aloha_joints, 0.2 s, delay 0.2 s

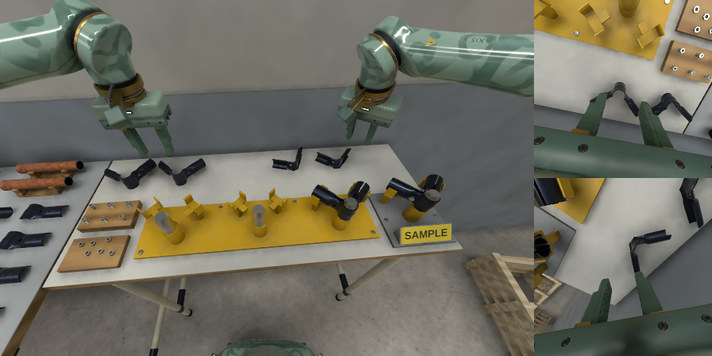R joints 113 36 -104 88 -125 104 -126, 582 -233 125, 14 -17 -98, 58 81 -6, 34. L joints 113 48 -96 102 -118 112 -158, 506 243 150, 0 0 -100, -10 99 0, 46. Torso joints 272. Base. Head 0 50. Camera 171 -1 452, 64 0 -77, 0 -100 0
[1.971, 0.844, -1.681, 1.773, -2.052, 1.947, -2.751, 0.42, 1.977, 0.624, -1.818, 1.543, -2.177, 1.824, -2.194, 0.31, 0.272, 0.000, 0.000, 0.000, 0.001, 0.872]

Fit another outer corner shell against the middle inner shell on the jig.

[1.936, 0.834, -1.687, 1.748, -2.062, 1.910, -2.749, 0.42, 1.943, 0.603, -1.819, 1.502, -2.182, 1.792, -2.193, 0.31, 0.272, 0.000, 0.000, 0.000, 0.002, 0.872]
